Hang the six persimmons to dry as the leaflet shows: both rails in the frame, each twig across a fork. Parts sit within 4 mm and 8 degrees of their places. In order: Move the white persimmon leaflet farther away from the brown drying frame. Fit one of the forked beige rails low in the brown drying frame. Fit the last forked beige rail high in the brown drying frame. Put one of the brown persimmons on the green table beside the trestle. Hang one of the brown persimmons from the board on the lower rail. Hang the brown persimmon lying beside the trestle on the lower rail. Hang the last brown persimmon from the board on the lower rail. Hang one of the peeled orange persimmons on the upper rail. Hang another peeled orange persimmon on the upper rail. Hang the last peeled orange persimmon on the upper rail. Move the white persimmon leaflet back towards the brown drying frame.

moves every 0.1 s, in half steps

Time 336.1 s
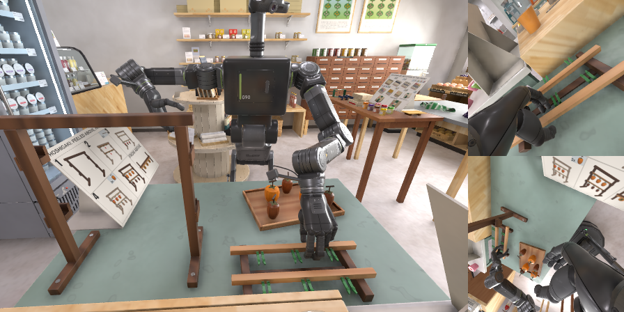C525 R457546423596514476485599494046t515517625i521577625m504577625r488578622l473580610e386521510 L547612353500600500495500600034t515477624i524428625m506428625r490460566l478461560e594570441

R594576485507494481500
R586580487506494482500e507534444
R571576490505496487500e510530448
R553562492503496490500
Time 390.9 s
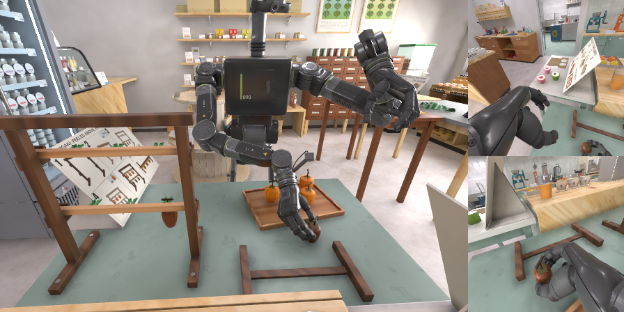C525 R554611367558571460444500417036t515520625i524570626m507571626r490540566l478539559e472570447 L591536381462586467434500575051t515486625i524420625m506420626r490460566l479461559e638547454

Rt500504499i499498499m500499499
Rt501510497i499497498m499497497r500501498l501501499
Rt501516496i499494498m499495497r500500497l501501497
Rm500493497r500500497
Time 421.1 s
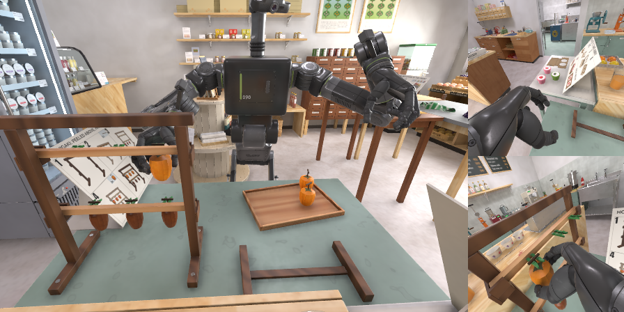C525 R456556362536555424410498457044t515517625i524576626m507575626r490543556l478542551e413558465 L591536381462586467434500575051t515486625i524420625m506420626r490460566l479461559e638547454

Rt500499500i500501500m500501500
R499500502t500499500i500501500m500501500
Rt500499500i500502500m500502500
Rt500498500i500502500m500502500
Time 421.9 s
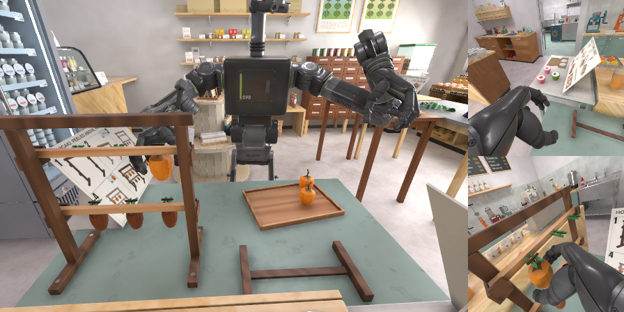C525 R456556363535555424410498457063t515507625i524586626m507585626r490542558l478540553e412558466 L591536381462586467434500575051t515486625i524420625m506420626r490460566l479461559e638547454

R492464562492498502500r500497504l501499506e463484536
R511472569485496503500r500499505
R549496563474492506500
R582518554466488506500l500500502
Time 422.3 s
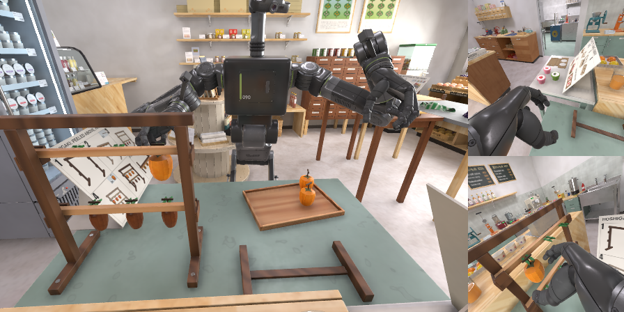C525 R458551376536548420411491455065t515507625i524587626m507587626r490540565l479539559e406558473 L591536381462586467434500575051t515486625i524420625m506420626r490460566l479461559e638547454

R605532550470486504500e532558512
R607532546477484503500r500500501e538552501
R607530546486484501500e542548495
R606532545492482502500e546548492
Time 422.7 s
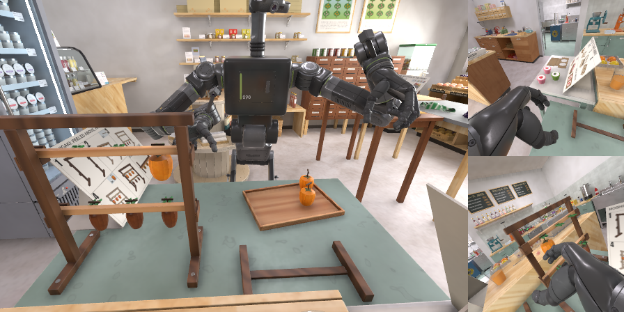C525 R479557385544535417417481448065t515507625i524587626m507587626r490540566l479539560e414569474 L591536381462586467434500575051t515486625i524420625m506420626r490460566l479461559e638547454

R606530545496482500500e551544492
R604532544498482499500e552542491
R601532545500482500500e554538490
R601536545502482501500e556538491
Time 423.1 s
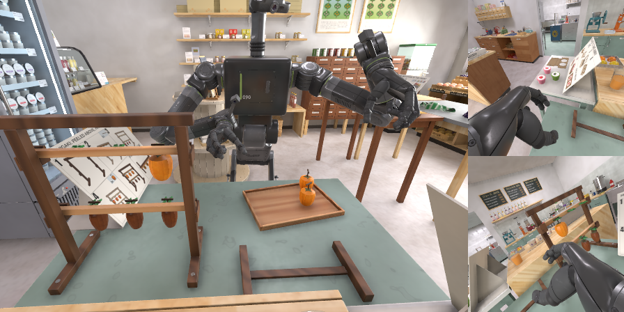C525 R500563394553534422423480439065t515507625i524587626m507587626r490540566l479539560e424577472 L591536381462586467434500575051t515486625i524420625m506420626r490460566l479461559e638547454

R600540542506482501500e557534494
R599546541509482501500e559532495
R593552540511482502500e555528497
R589560538514482504500e553526501
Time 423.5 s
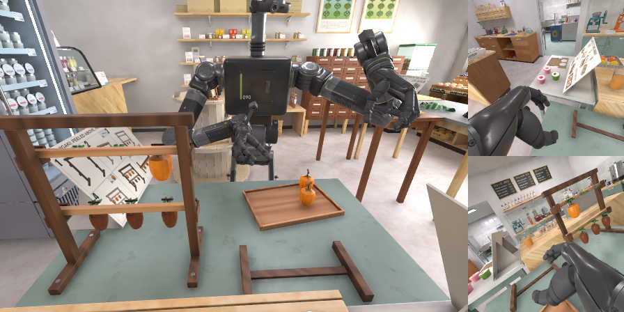C525 R521573403562538431432483429065t515507625i524587626m507587626r490540566l479539560e436584471 L591536381462586467434500575051t515486625i524420625m506420626r490460566l479461559e638547454

R586564536516482505500e553522501
R584572535520482505500e552522502
R576578533523484504500e547520502
R569578528525486505500e546514501
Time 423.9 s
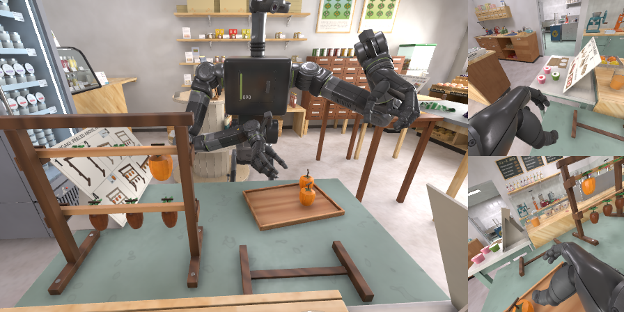C525 R538588410568548445441491420065t515507625i524587626m507587626r490540566l479539560e446588472 L591536381462586467434500575051t515486625i524420625m506420626r490460566l479461559e638547454

R558574524524488507500e539510500
R545560519519490507500
R523536511512494503500
hold
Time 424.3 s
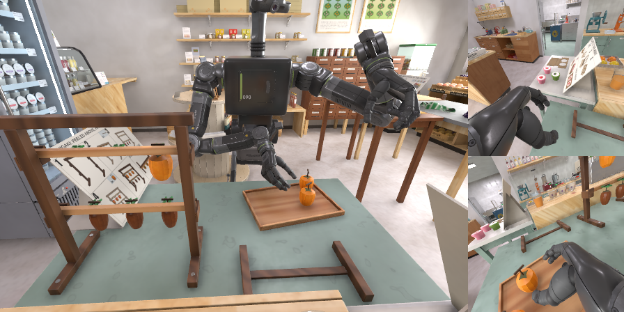C525 R548601415569558456447500415065t515507625i524587626m507587626r490540566l479539560e453590472 L591536381462586467434500575051t515486625i524420625m506420626r490460566l479461559e638547454

hold
hold
hold
hold
R497496501
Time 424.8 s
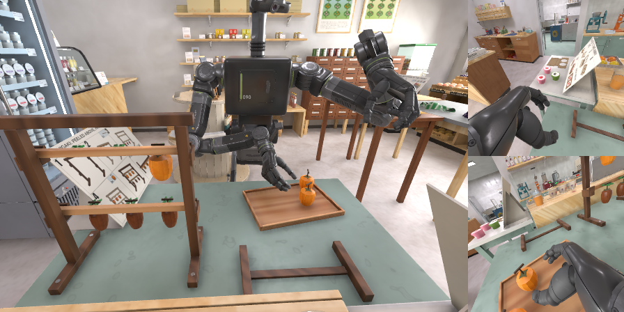C525 R548601415569558457447500415065t515507625i524587626m507587626r490540566l479539560e453590472 L591536381462586467434500575051t515486625i524420625m506420626r490460566l479461559e638547454

hold
hold
R497498501
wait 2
R522514490
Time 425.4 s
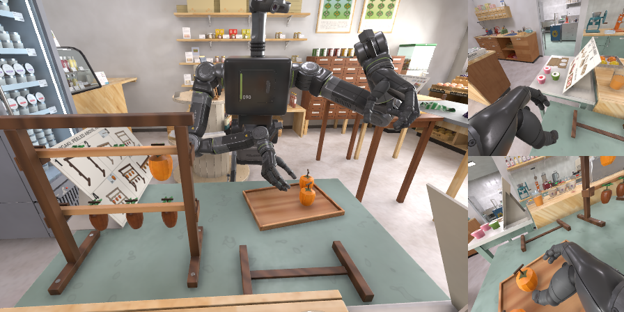C525 R548601414569558457447500415065t515507625i524587626m507587626r490540566l479539560e453590472 L591536381462586467434500575051t515486625i524420625m506420626r490460566l479461559e638547454

R543530478
R553538473e553502489
R547534474e546498488
R536528477498500499500e539498488
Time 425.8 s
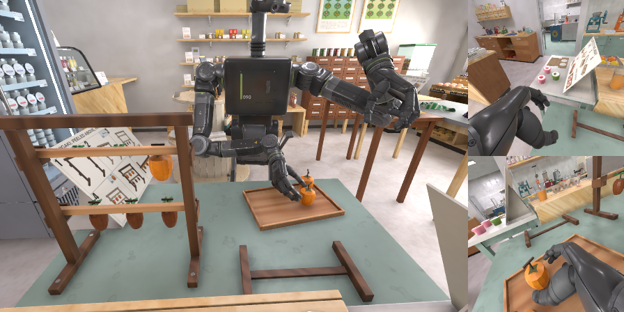C525 R558608409569558457447500415065t515507625i524587626m507587626r490540566l479539560e462591470 L591536381462586467434500575051t515486625i524420625m506420626r490460566l479461559e638547454

R529524482
R515514490
hold
hold
hold
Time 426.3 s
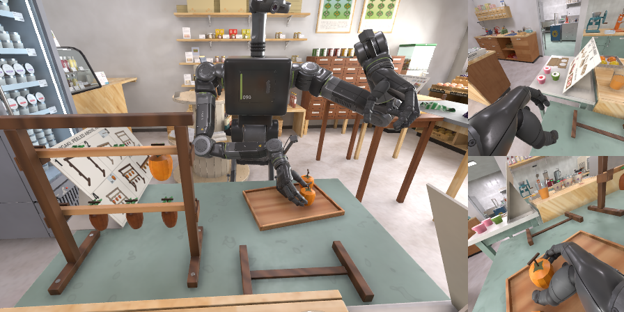C525 R561611407569557456447500415065t515507625i524587626m507587626r490540566l479539560e466591470 L591536381462586467434500575051t515486625i524420625m506420626r490460566l479461559e638547454

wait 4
Rt500505500i500495500m500494500
R499498502t500510500i500490500m500488500
Rt500511500i500489500m500488500
Rt499510500i500488500m500488500
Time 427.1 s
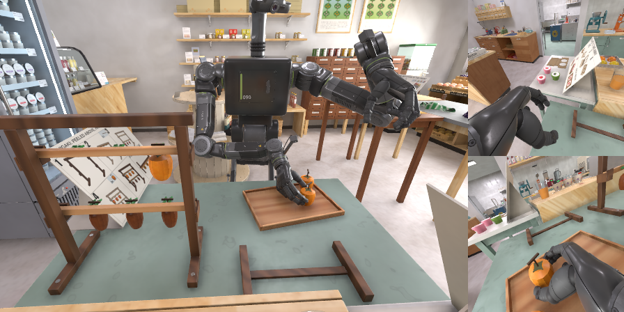C525 R561611407569557456447500415048t515514625i524578626m507577626r490540566l479539560e466591470 L591536381462586467434500575051t515486625i524420625m506420626r490460566l479461559e638547454

Rt500500499i500499500m500498499
Rt500507499i499499499m500497498r500500499l500500499
Rt501513498i499497499m499496498r500500497l501500497
Rt501515498i499495499m499494498
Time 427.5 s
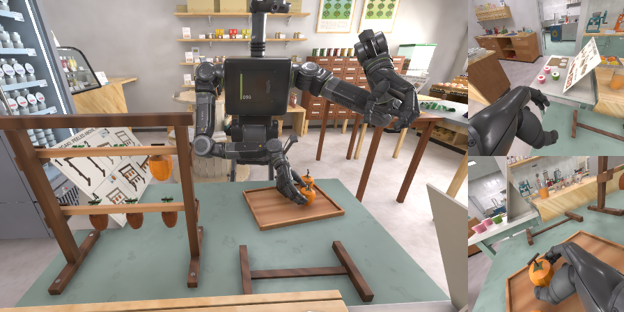C525 R561611407569557456447500415046t515515624i524577625m506576625r490540564l479539558e466591470 L591536381462586467434500575051t515486625i524420625m506420626r490460566l479461559e638547454

Rt501515498i499492499m500492498r500500497l501500497
Rm500491498r500500497l501500497
Rt501514498
Rr500500497l500500498
hold
R499494502r499500497l500500498
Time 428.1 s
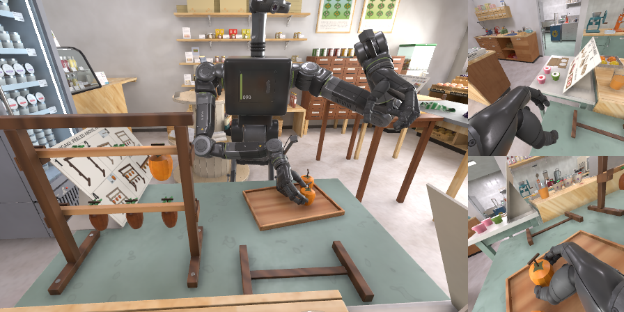C525 R561611407569557456447500415044t515516624i523575625m506574625r491540559l479539554e466591470 L591536381462586467434500575051t515486625i524420625m506420626r490460566l479461559e638547454

R498474503
R495450501
R472430496502502501500t501515498r500501499l500501499e486486480
R443428487508506502500e467480476
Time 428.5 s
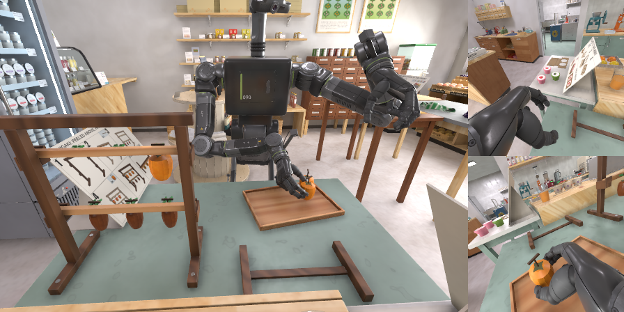C525 R560603407569558456446500416044t515516624i523575625m506574625r490540558l479540552e465590468 L591536381462586467434500575051t515486625i524420625m506420626r490460566l479461559e638547454

R414434480511510502500e449480480
R400448477512510503500r500502499l500501499e441482486
R392456474512512503500e434480490
R394458475512512503500e436478491
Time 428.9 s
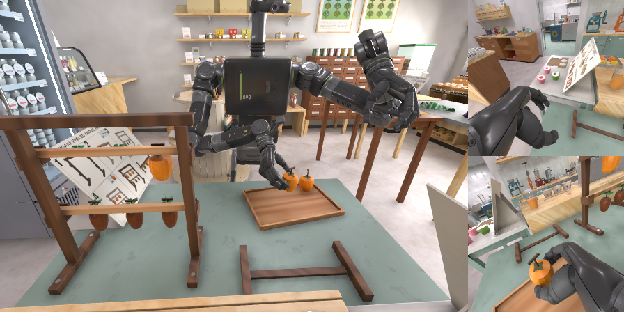C525 R541592402565563457441506420044t515516624i523575625m506574625r490542556l478541551e453586465 L591536381462586467434500575051t515486625i524420625m506420626r490460566l479461559e638547454

R393456477512512503500e435474492
R393458477512512503500t500514498r499501499l500501500e437472493
R391456476511512502500e437470498
R393458477508512502500e437470501
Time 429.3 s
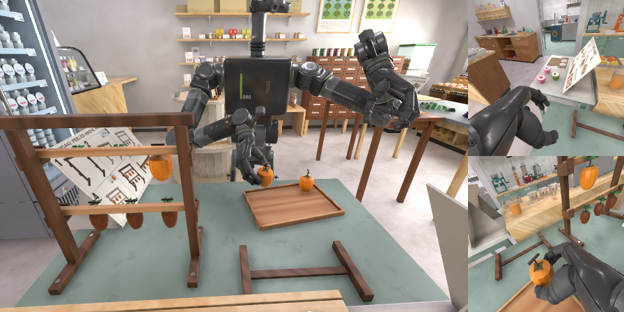C525 R519584397560567457434512426044t515516624i523575625m506574625r490543556l478542551e440580464 L591536381462586467434500575051t515486625i524420625m506420626r490460566l479461559e638547454

R391458476506512501500e437468505
R391458476503514502500e438468508
R393458477502514501500e438468515
R392458479499514502500e438468519
